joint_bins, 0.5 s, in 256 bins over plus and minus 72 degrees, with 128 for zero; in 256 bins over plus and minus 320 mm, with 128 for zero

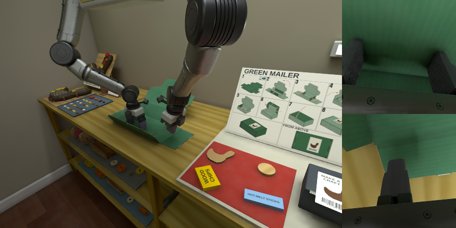R joints -47 37 -36 104 6 -33 -39, -37 -210 72, 5 29 -96, 99 -13 1, 0. L joints -33 7 -47 84 -23 -58 50, -13 32 15, 0 0 -100, -12 -99 0, 90. Torso joints 751. Base. Camera -560 -604 478, 72 53 -45, 56 -82 -7

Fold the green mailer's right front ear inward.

125 126 129 126 123 129 129 0 128 128 128 128 128 128 128 244 128 128 128 128
